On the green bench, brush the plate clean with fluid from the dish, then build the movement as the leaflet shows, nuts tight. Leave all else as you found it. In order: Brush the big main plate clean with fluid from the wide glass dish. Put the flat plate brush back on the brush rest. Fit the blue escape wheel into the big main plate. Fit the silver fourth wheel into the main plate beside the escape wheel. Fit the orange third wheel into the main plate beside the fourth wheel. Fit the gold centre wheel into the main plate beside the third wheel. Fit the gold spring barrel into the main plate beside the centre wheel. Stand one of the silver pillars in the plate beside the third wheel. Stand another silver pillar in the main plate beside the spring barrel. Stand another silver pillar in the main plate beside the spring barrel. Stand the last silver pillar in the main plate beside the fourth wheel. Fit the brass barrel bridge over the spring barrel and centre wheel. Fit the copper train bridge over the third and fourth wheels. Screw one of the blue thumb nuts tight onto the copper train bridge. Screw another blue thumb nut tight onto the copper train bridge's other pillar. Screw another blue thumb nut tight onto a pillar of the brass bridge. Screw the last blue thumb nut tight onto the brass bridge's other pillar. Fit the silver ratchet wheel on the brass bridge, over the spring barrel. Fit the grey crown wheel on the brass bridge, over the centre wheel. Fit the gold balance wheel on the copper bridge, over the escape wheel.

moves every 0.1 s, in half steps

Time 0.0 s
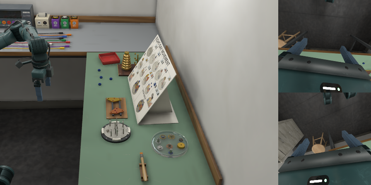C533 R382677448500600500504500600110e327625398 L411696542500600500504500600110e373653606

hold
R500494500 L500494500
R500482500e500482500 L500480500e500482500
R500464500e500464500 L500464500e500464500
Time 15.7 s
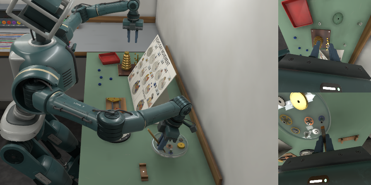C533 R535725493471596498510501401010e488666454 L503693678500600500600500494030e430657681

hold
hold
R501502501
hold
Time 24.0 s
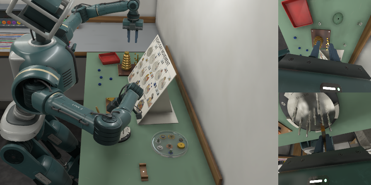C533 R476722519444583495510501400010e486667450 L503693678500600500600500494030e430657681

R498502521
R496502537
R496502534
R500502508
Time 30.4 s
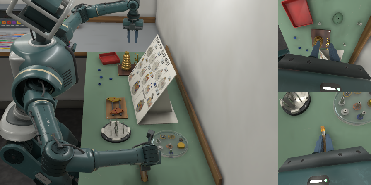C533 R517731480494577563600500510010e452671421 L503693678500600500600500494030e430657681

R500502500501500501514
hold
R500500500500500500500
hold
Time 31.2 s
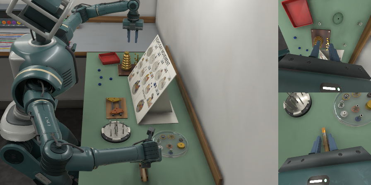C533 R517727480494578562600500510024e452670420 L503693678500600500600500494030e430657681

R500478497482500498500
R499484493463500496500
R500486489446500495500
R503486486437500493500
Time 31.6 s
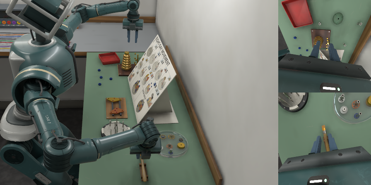C533 R517724478496593536600500510024e454667421 L503693678500600500600500494030e430657681

R502484485437500493500
R503484486445500494500
R506486492461500496500
R508484500482500498500
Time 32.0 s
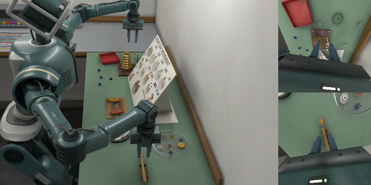C533 R518720476500600500600500510024e462664425 L503693678500600500600500494030e430657681

R521484514494500500495
R546490529500502500500e544490530
R566500542501502501500
R580508554501502501500
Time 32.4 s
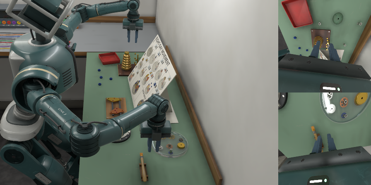C533 R530719483500600500600500508019e471662432 L503693678500600500600500494030e430657681

R580518554
R575522548500502500500
R558522539
R536522524
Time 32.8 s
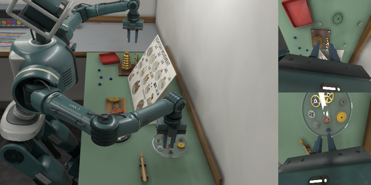C533 R544723493499600499600501507019e484665447 L503693678500600500600500494030e430657681

R518516511
R506508503
R501504501
hold
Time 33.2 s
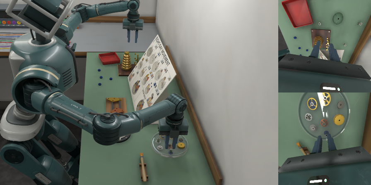C533 R546725493500600499600501507019e486666449 L503693678500600500600500494030e430657681

hold
hold
R507510499501500499500
R511520498
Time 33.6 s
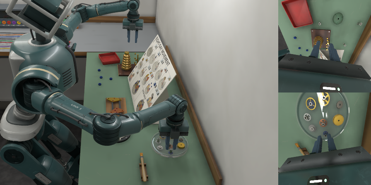C533 R547726493500600500600500507019e486666449 L503693678500600500600500494030e430657681

R507524499
R501524501
R500516500
R500506500
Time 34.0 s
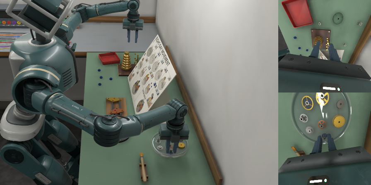C533 R547730493500600500600500507019e486668450 L503693678500600500600500494030e430657681

R500502500
R500502500500500500481
hold
hold
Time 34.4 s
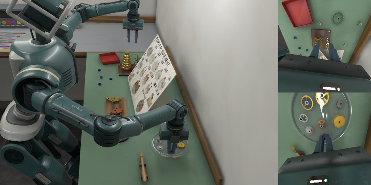C533 R547731493500600500600500507008e486668450 L503693678500600500600500494030e430657681

hold
hold
hold
R500486500
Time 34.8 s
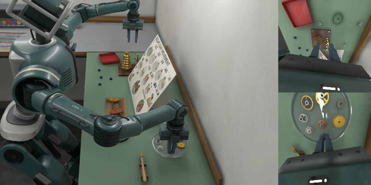C533 R547730493500600500600500507007e486668450 L503693678500600500600500494030e430657681

R500472500
R500468500
R497470500
R486468505500498500500
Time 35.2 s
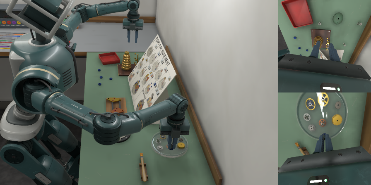C533 R547723493500600500600500507007e486666450 L503693678500600500600500494030e430657681

R470468512500496500500
R444466522500494500500
R421466532500492500500
R405470536500488500500e478482471 Le500502500
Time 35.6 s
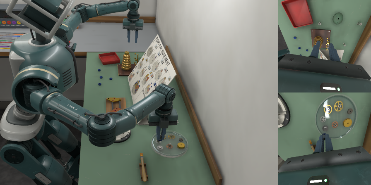C533 R533716499501600500599499513007e482663444 L503693678500600500600500494030e430657681

R401474537500488503500e481480477
R399482539500488503500
R398486540501488501500
R396490541501488501500
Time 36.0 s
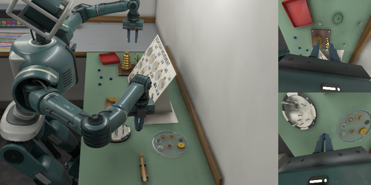C533 R510712508501600501597499522007e479660440 L503693678500600500600500494030e430657681

R399496539500490500500
R409506535499490501500
R424516530500490503500
R453524519
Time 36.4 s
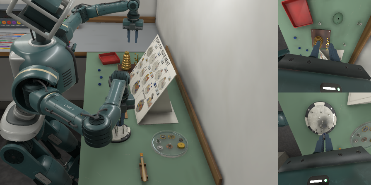C533 R493713514500600500596500529007e479660441 L503693678500600500600500494030e430657681

R480524511
R496516504
hold
R500502500
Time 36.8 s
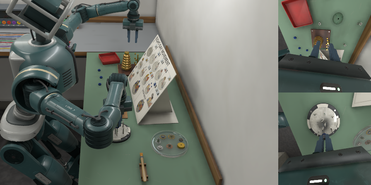C533 R491717516500600500596500529007e480662441 L503693678500600500600500493030e430657681

hold
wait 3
R501502499
R502506496
R500508494
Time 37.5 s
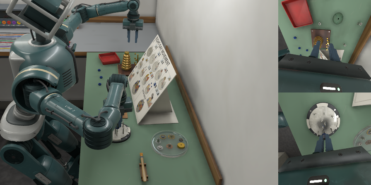C533 R491718515500600500596500529007e480663441 L503693678500600500600500494030e430657681

R500510494
R500510497
R500510500
R500510500
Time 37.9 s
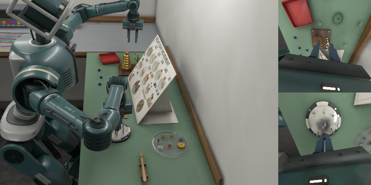C533 R491720515500600500596500529007e479664440 L503693678500600500600500494030e430657681

R500510500
R500510500
R499510501
R500510500
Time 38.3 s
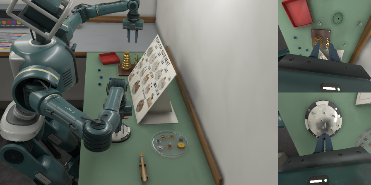C533 R491722515500600500596500529007e479665441 L503693678500600500600500494030e430657681

R500510500
R500510500
R500510500
R500510500e500500500
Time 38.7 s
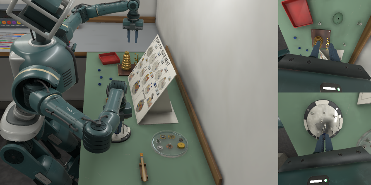C533 R491725515500600500596500529007e479666441 L503693678500600500600500494030e430657681

R500510500e500500500
R500510500
R500510500
R501510501
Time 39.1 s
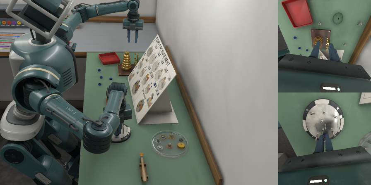C533 R491727515500600500596500529007e479667441 L503693678500600500600500494030e430657681

R501510501
R500508500
hold
hold
hold
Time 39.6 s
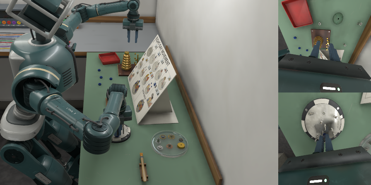C533 R491728515500600500596500529007e479667441 L503693678500600500600500494030e430657681

R500500500500500500510
R500500500500500500508
hold
hold
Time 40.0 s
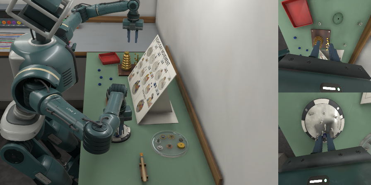C533 R491728515500600500596500529015e479667441 L503693678500600500600500494030e430657681

R500494500
R500482500
R500468500
R500456500
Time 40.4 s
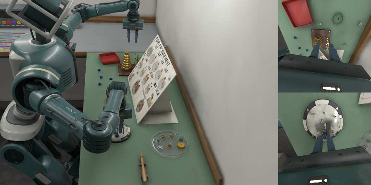C533 R491724515500600500596500529015e479666441 L503693678500600500600500494030e430657681

R501458499500498500500
R507470499500494500500
R526482498500486500504
R553488495500470500500
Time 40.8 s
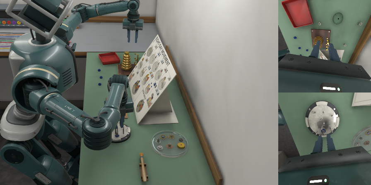C533 R493717514500600500594500534019e479663441 L503693678500600500600500494030e430657681

R575496493500456500500
R592504491500446500500e511496515 Le500502500
R604512488499438499500e516498520
R604518488500436497500e520504525
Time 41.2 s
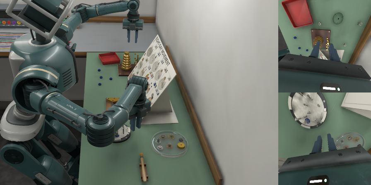C533 R513718512500600500573500568019e482662444 L503694678500600500600500494030e430657681

R598524488501440499500
R588528489501448499500
R570528493499458499500
R543524496499474499500
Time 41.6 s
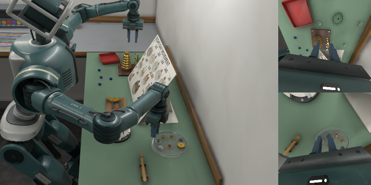C533 R532723510500600500542500591019e486665450 L503693678500600500600500493030e430657681

R520518498500486497500
R507510499
R501504501500500500500
hold
